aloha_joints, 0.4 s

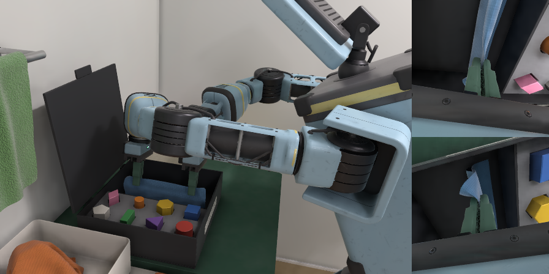R joints 119 -10 -100 72 -81 70 -118, 450 170 77, -6 19 -98, -30 93 20, 2. L joints 122 24 -107 68 93 -88 62, 610 220 75, -6 20 -98, -31 93 21, 2. Torso joints 395. Base. Camera -6 925 629, 45 -80 -40, -86 -51 6
[2.124, 0.416, -1.861, 1.192, 1.622, -1.539, 1.084, 0.02, 2.071, -0.170, -1.740, 1.261, -1.408, 1.227, -2.053, 0.02, 0.395, 0.000, 0.000, 0.000]

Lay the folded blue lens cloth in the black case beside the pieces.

[2.065, 0.412, -1.820, 1.177, 1.617, -1.439, 1.085, 0.03, 2.064, -0.175, -1.800, 1.252, -1.437, 1.261, -2.050, 0.00, 0.395, 0.000, 0.000, 0.000]
